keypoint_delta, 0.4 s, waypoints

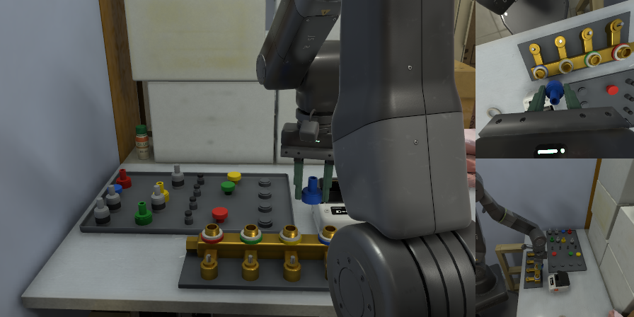R 127 351 669, 0 100 0, -98 0 21, 36. Base. Camera 1228, 0 39 92, 100 1 0

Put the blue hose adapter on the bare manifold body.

R531533474466499511535500489 B500500500
